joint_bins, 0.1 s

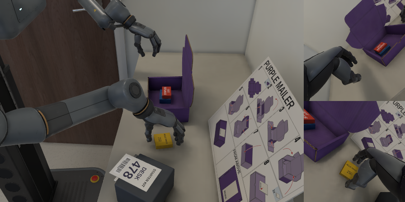R joints 8 42 -52 104 0 -53 60, 490 -156 812, -1 0 -100, 100 10 -1, 72, tips 17 4 124, 28 92 125, 6 92 125, -17 92 121. L joints -7 75 -40 122 -1 -28 67, 459 261 910, 16 -6 -99, -95 28 -17, 35, tips 17 -21 124, 26 -73 125, 6 -73 124, -15 -73 121. Torso joints 769. Base. Camera 445 -754 1394, 2 81 -59, 100 -4 -2

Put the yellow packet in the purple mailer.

128 127 128 125 127 130 128 163 128 126 128 128 128 128 128 128 128 128 128 128 128 128 128 128 128 128 128 92 128 128 128 128 128 128 128 128 128 128 128 128 128 128 128 128
